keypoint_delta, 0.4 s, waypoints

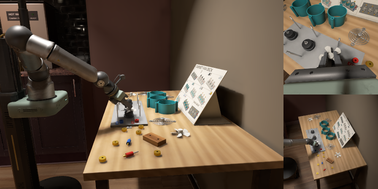R -79 301 1019, 54 73 42, 62 0 -79, 19. Camera 374, 0 23 97, 100 2 0

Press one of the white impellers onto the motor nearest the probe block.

R500500500492500509507500490
